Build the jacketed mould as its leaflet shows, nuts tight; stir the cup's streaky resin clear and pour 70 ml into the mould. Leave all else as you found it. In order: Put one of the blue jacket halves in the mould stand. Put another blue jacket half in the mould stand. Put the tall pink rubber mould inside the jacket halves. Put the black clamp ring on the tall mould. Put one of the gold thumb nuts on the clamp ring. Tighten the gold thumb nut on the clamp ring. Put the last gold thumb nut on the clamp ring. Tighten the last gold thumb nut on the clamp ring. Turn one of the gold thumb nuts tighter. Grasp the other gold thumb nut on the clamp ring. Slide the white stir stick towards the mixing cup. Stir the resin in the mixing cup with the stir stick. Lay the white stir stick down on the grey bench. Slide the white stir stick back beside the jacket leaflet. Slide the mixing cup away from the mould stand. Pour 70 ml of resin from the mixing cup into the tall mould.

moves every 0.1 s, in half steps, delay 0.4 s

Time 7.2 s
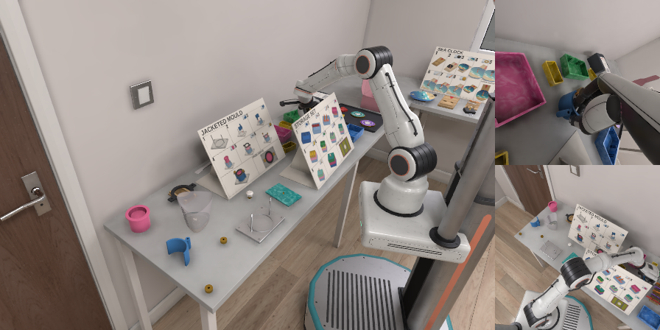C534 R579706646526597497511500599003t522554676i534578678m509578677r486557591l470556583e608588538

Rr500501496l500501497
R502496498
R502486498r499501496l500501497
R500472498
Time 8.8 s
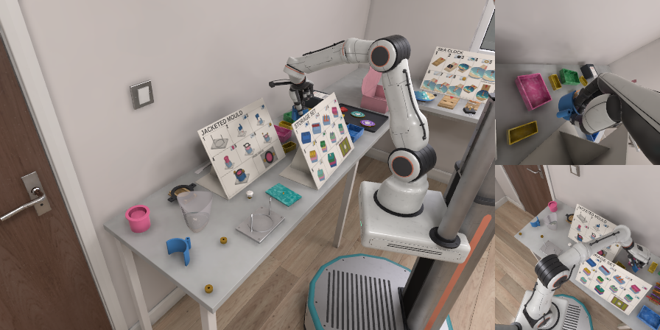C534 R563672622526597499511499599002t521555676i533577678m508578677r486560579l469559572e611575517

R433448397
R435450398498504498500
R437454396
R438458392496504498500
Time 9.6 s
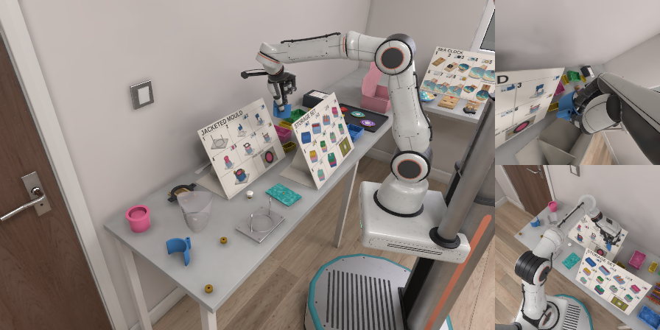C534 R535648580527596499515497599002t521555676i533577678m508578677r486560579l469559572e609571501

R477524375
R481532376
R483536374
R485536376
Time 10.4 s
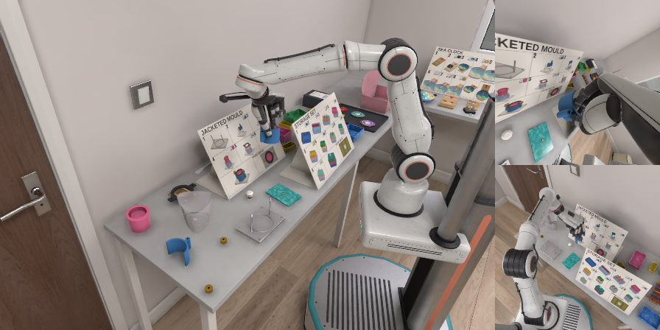C534 R521652528527596498517497599002t520555676i533577678m508578678r485561580l469559572e605571488

R485534376
R483536376
R485540382
R486544388
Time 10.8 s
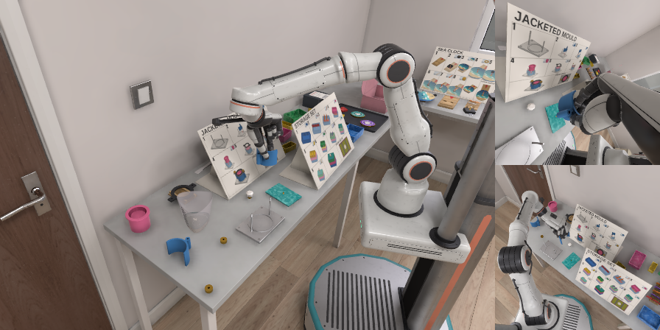C534 R517660502527596498517497599002t520555676i533577678m508578678r485561580l469559572e600573482

R491550421
R496554459
R499546488
R502532498
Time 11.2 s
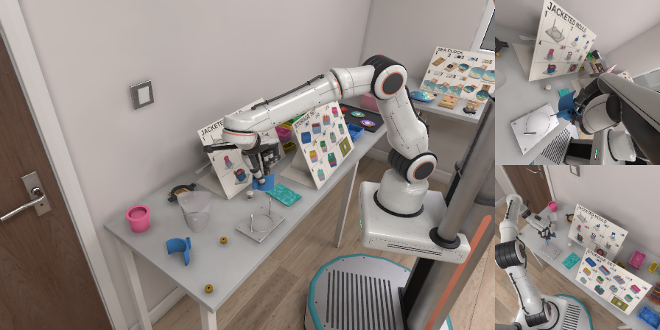C534 R513668475527596498517497599002t520555676i533577678m508578678r485561580l469559572e592578472

R502516502
R502504502
hold
hold
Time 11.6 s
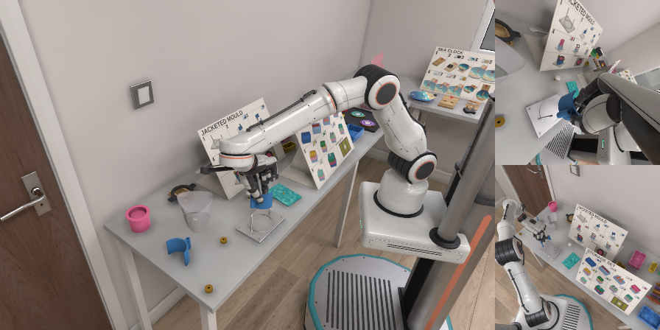C534 R512679467527596498517498599002t520555676i533577678m508578678r485561580l469559572e587583467

hold
hold
R504498504
hold
hold
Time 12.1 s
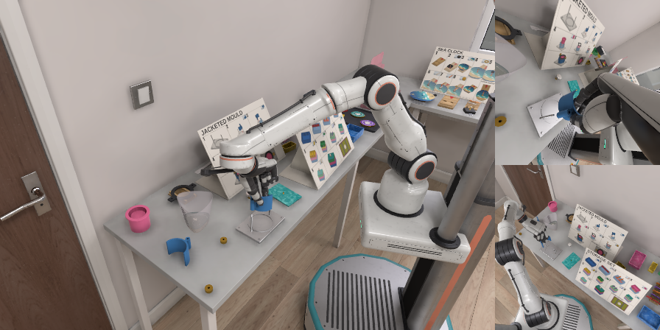C534 R512680467527596497517499599002t520555676i533577678m508578678r485561580l469559572e586583467

R502498502
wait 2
R502500502
R502506502502500500500
R502508502504500500500
R500510500
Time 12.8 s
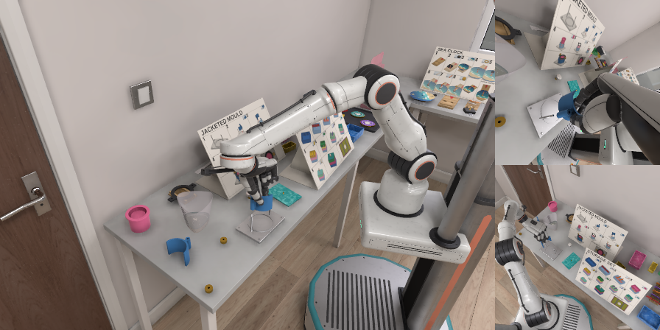C534 R512680467527596497517499599002t520555676i533577678m508578678r485561580l469559572e587583467

R500508500502498502500
R502508500504498502500
R502508500t503531487m500484491
R500510502502500500500
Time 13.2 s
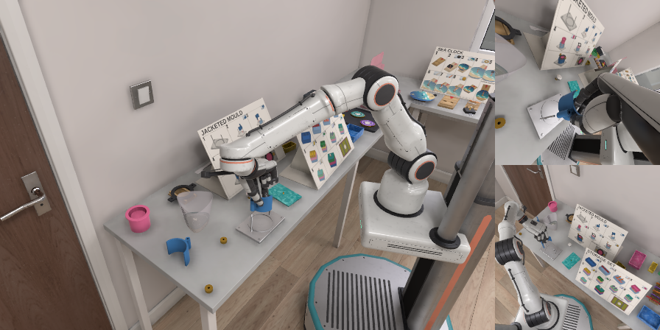C534 R512682467527596499517497599002t520555676i533577678m508578678r485561580l469559572e586584467

R500510502502500500500
R502508502
R502508500
R502508502
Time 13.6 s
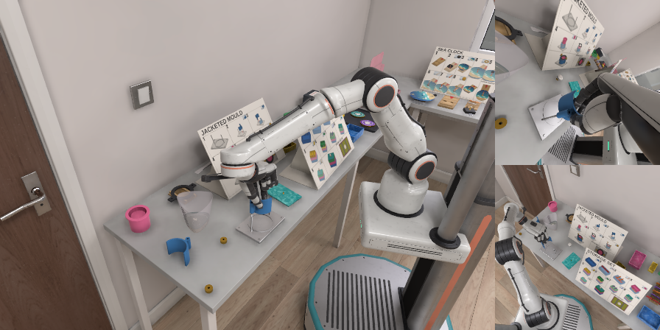C534 R512684467526596501516495599002t520555676i533577678m508578677r485561580l469559572e585584466

R502510502
R504510502
R504508500
R502508500
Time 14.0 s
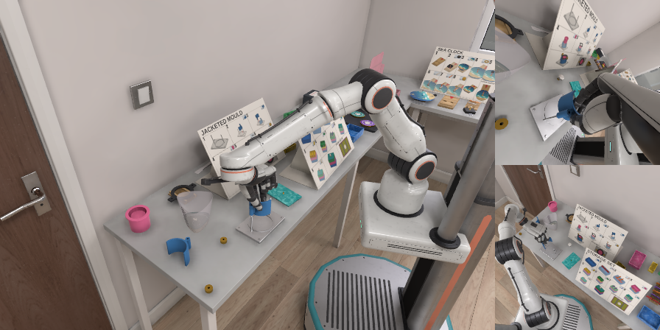C534 R511687467526596502516494599001t520555676i533577678m509578677r485561580l469559572e584585466

R502510502
R502510502
R502508502
R502508502
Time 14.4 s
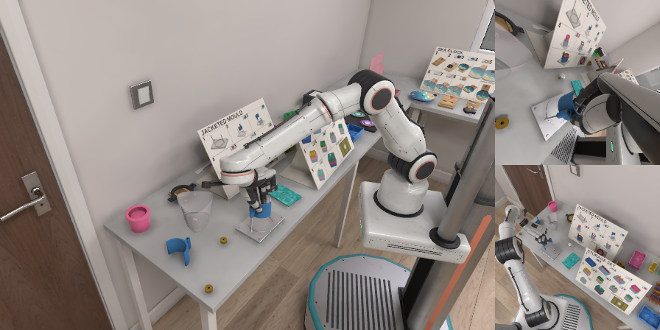C534 R511689467526596501516494599001t520555676i533577678m509578677r485561580l469559572e583586465

R502510502
R502510500
R502510500
R502508502
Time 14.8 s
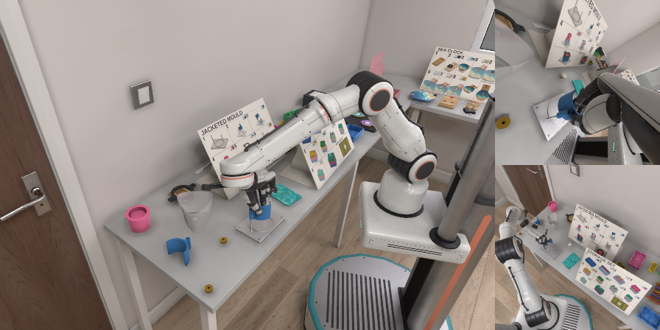C534 R511692467526596501516494599001t520555676i533577678m509578677r485561580l469559572e583587465

R502508502
R500508502
R500510500
R502510502
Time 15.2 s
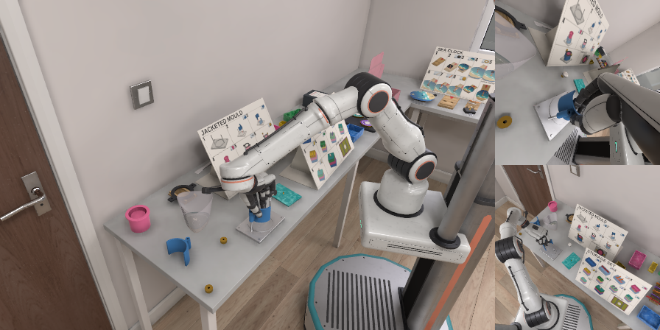C534 R511694467526596502516494599001t520555676i533577678m509578677r485561580l469559572e582588465

R502510502
R502508502
R502508500
R502508500
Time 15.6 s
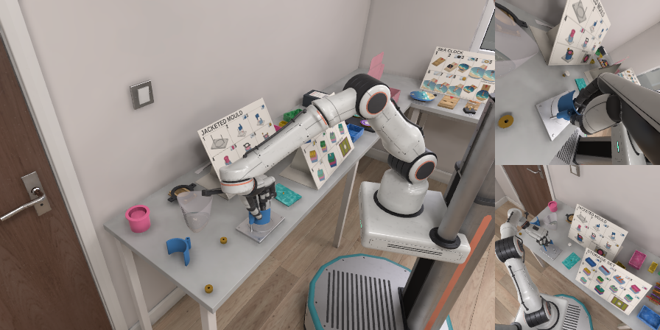C534 R511697467526596501516494599001t520555676i533577678m509578677r485561580l469559572e581588464

R502510502
R502510502
R502510502
R502508500
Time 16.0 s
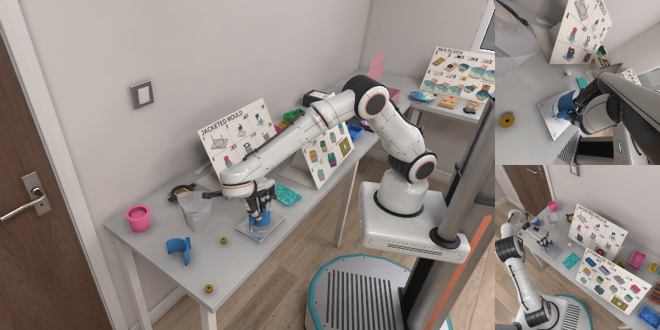C534 R511699467526596502516494599001t520555676i533577678m509578677r485561580l469559572e580589464

R502508500
R502508502
R502508502
hold
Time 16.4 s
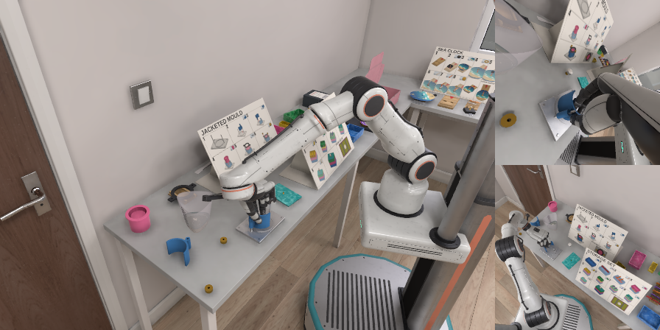C534 R511702467526596501516494599001t520555676i533577678m509578677r485561580l469559572e579590464

R502498502
hold
hold
hold
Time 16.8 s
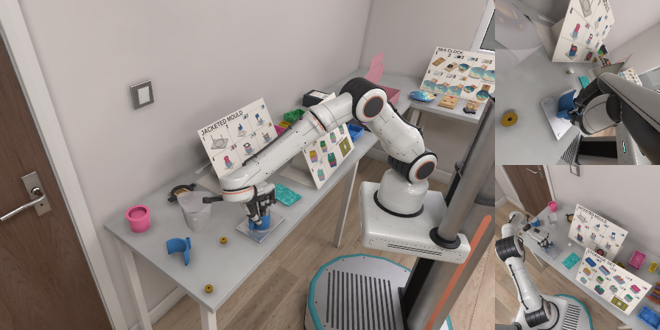C534 R511703467526596502516494599001t520555676i533577678m509578677r485561580l469559572e579591464

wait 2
R500492502t505531487i497485494m498483491
R500488502
R502490502
hold
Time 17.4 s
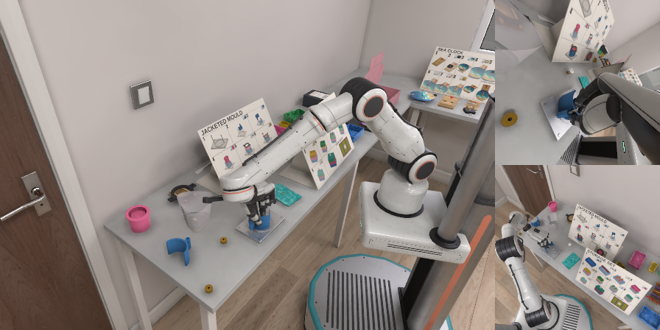C534 R511703467526597502516494599001t520555676i533577678m509578677r485561580l469559572e579591464

hold
hold
R502498502500500502500
R502502500500500504500
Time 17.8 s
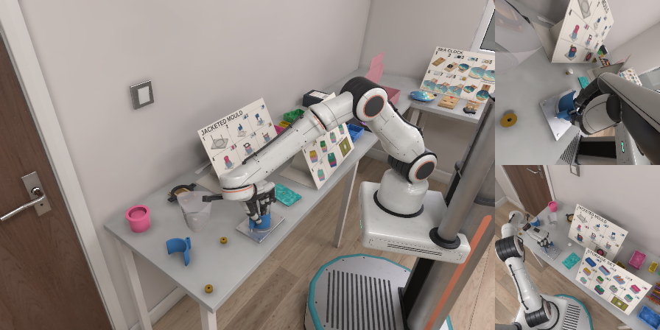C534 R511702467526596501516494599002t520554676i532577678m507578677r485561580l469559572e579590464

R504504500498502504500
R502506502
R502506502500500502500
hold
R502500500
hold
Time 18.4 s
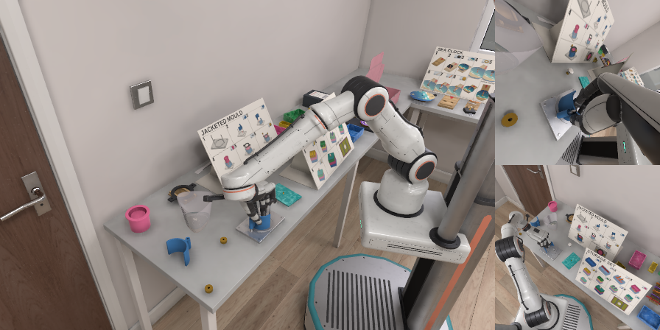C534 R511703467524597501516495599002t520555676i532577678m507578677r485561580l469559572e580589464

hold
R502498502t502516495i499492497m501492496
Rt500499500i500499500m500499500
R502496502i500501500m500501500
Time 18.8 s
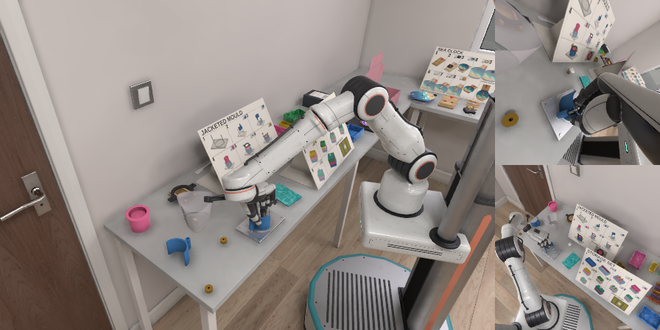C534 R511704467524597501516495599002t520554676i532577678m507578677r485561580l469559572e580590464

Rt500499500i500502500m499502500
R502496500t500499500i500502500m499502500
R502494500t500498500i500503500m499502500
Rt501493500i500509500m501508500r500500504l501498505
R502492502t501498500i500504500m502503500r500500505
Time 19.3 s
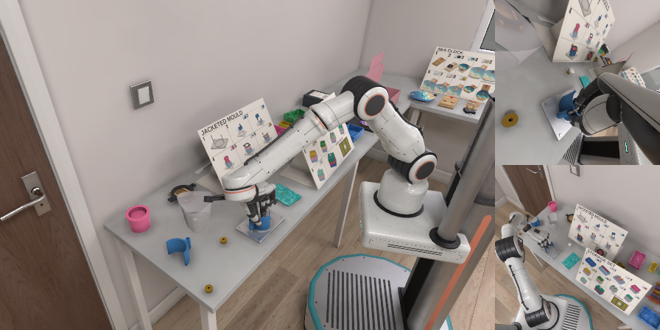C534 R511703467524597501516495599005t520552676i533578678m507579678r485561580l469559572e580590464

R502476502t501494500i501507500m502507500r500499504l501498508
R503454506500502500500r501496506
R506430527500514504500r501497506l500500504
R509416553499530508500r500498505l501500502
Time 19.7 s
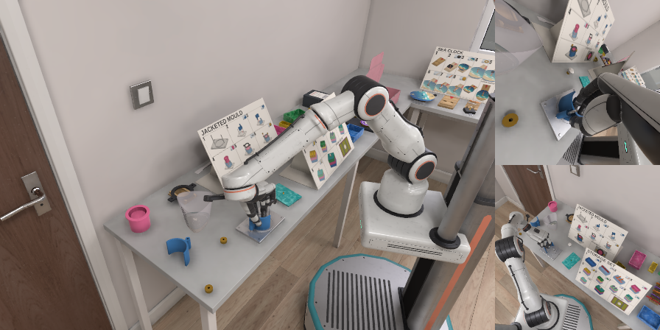C534 R511703467524597501516495599013t520549676i533583678m506583678r485561581l469558573e580589464

R511422579501546510500i500501500r500500503l501500502
R513438598503558512500r500500503l501500502
R515450604505560512500r500500503l500500502
R517450604507560513500l500499502
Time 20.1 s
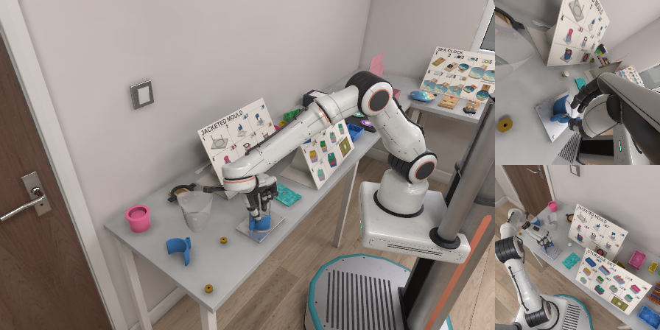C534 R511694469522597500521495598025t521543676i534589678m508589678r486557589l469556581e583586466

R517450602509560513500
R515452596511558511500
R511464575509544507500
R507478551508530503500
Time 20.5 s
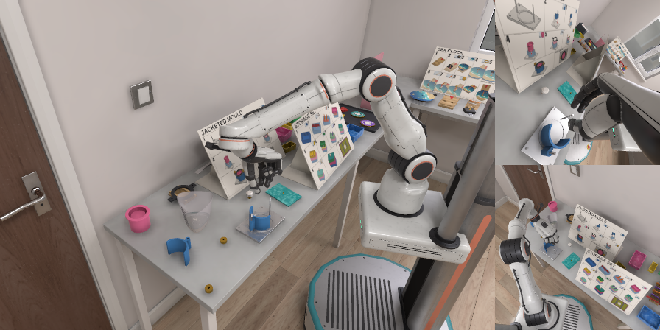C534 R513680488511599494556498583026t521543676i534590678m508590678r486557593l470556584e588581477

R504490524504516500500
R503496508
R502498500502500500500
hold
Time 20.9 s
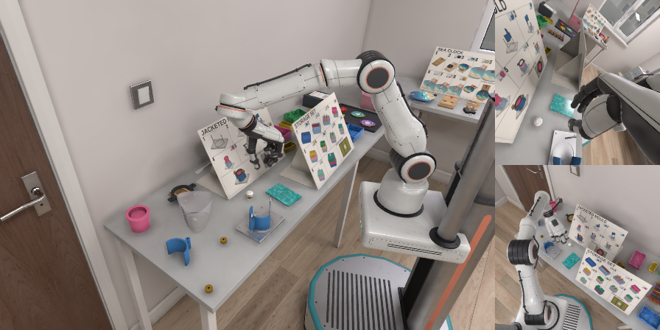C534 R515670508500600498584501554026t521543676i534590678m508590678r486557594l469555585e590579486

hold
hold
B501503499
B501510496
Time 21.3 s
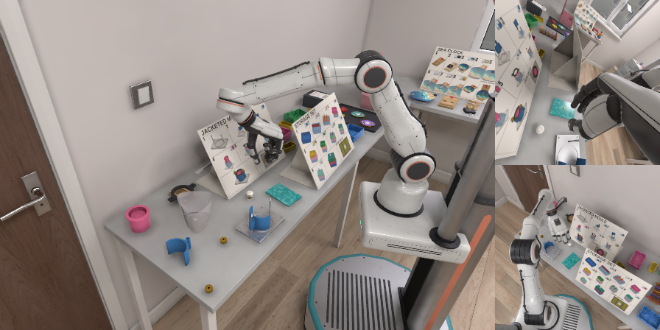C534 R515669511500600499588500548026t521543676i534590678m508590678r486557594l469555585e589579487

B502517494
B503524491
B505530489
B506537486
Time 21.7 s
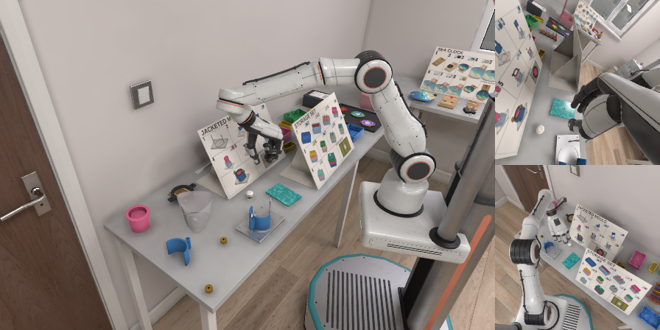C534 R515669511500600500588500548026t521543676i534590678m508590678r486557594l469555585e589579487

B507543484
B507548482
B508553480
B509558478
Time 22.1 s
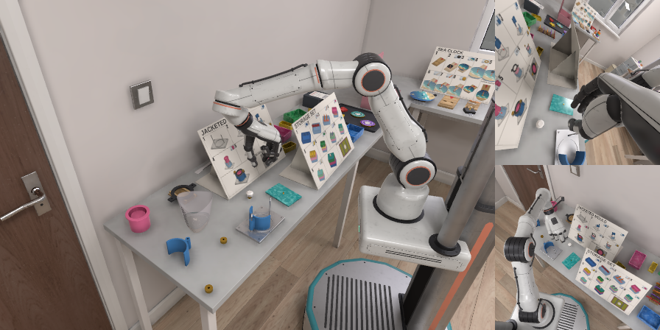C534 R513669505500600500589500545026t521543676i534590678m508590678r486557594l469555585e585579479

B510562477
B511565476
B511567474
B511570473
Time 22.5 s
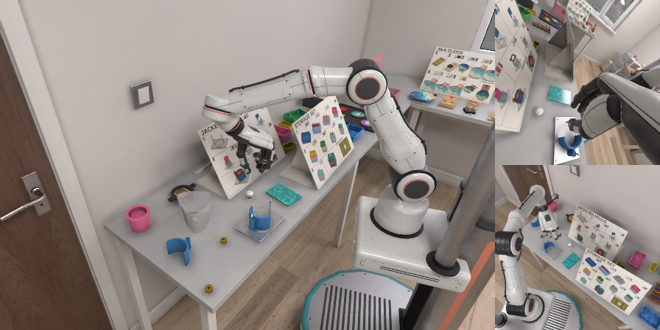C534 R506669494500600500591500540026t521543676i534590678m508590678r486557594l469555585e577579464

B511571474
R504498502 B512573473
B512572473
B512571473
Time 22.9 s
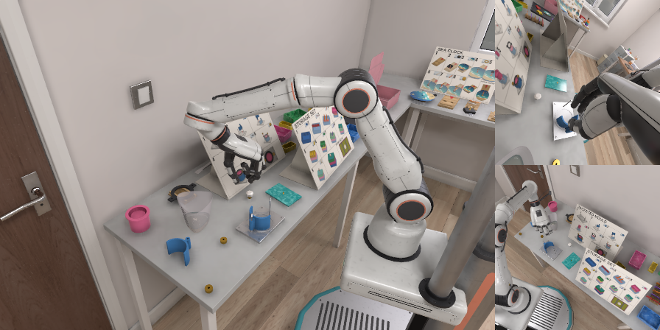C534 R496669478500600500594500534026t521543676i534590678m508590678r486557594l469555585e565579443

B511569474
B511568474
B511564475
B510562476
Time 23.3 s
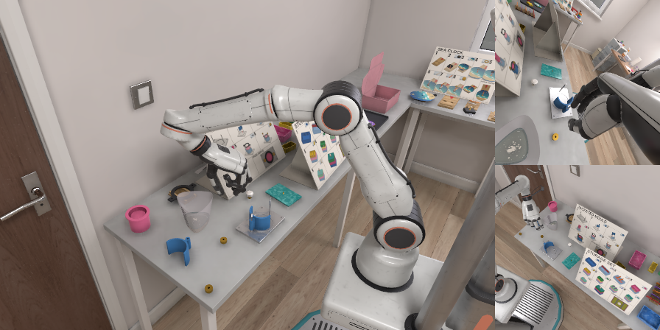C534 R484669462500600500597500526026t521543676i534590678m508590678r486557594l469555585e550579421

B509559478
B508553481
B508547482
B507542484
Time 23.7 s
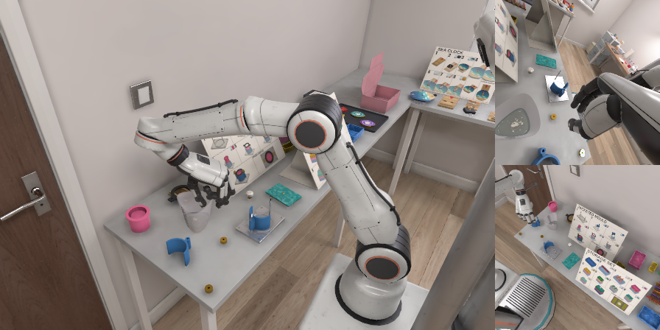C534 R472669448500600500598500518026t521543676i534590678m508590678r486557594l469555585e534579403

B505536486
B504531488
B503524491
B503517494
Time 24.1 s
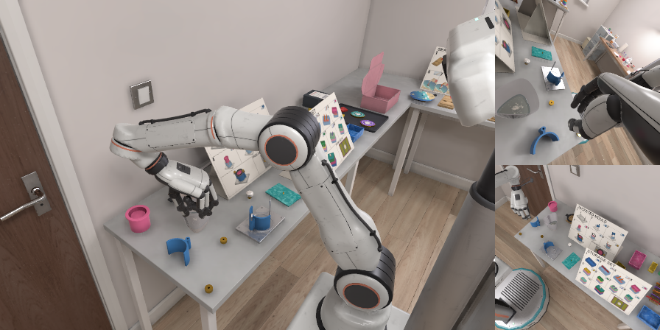C534 R460669437500600500599500512026t521543676i534590678m508590678r486557594l469555585e520579388

B502510496
hold
hold
hold
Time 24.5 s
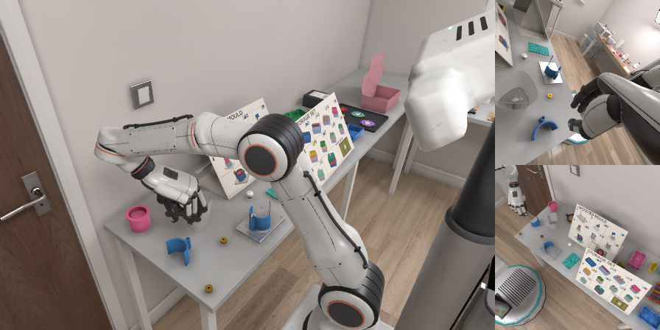C534 R454669431500600500600500509026t521543676i534590678m508590678r486557594l469555585e512579380

hold
hold
R502504500
R502516500e500518500
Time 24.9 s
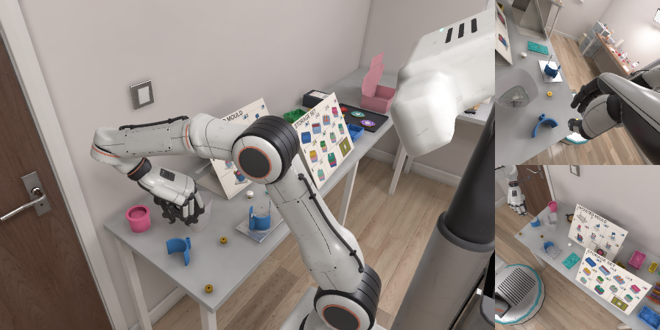C534 R453669431500600500600500508026t521543676i534590678m508590678r486557594l469555585e510579379

R504534500e500536500
R504546500e500544500
R502550500e498544500
R502546500e498542500
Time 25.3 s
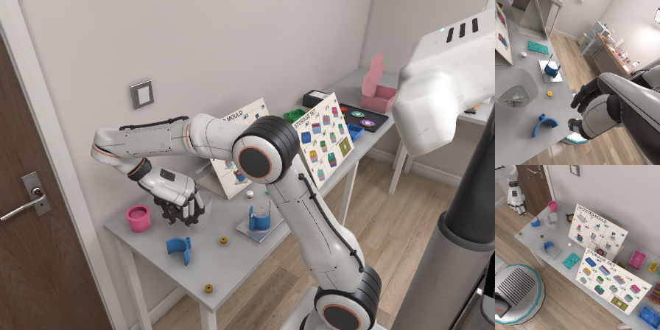C534 R453670430500600500600500508026t521543676i534590678m508590678r486557594l469555585e510579379

R504540498e500542500
R504538498e502542500
R502540498e500544500
R502540500e500544500
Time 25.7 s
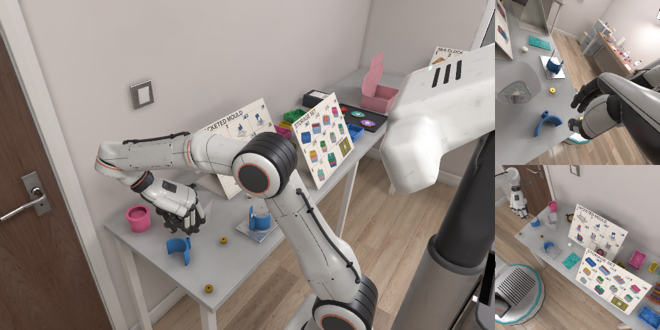C534 R453680431500600500600500508026t521543676i534590678m508590678r486557594l469555585e510588379

R502530500e502542500
R502512500e502524498
hold
R502498500
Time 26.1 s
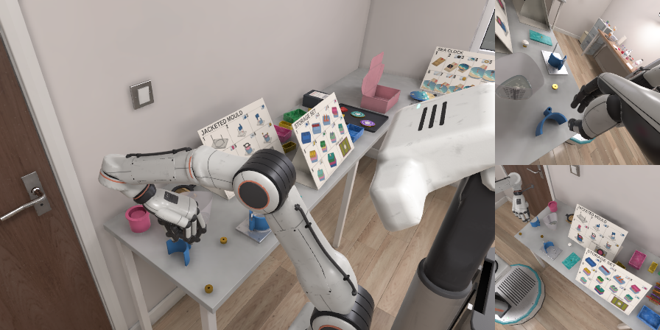C534 R453689430500600500600500508026t521543676i534590678m508590678r486557594l469555585e510597379

hold
hold
R504506504
R505516511
